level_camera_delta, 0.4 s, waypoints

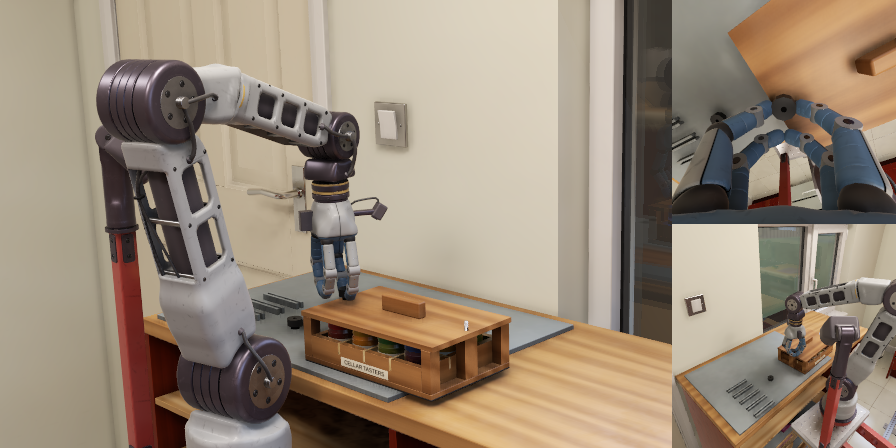R -23 491 1696, 0 100 0, 28 0 -96, 21, tips 18 -18 147, 18 19 147, -18 6 143, -18 -7 143. Base. Camera 601, -1 22 98, 100 5 0

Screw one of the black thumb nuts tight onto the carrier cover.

R501500513500576500485t500511496i500486495m500499500r500501500 B500500500
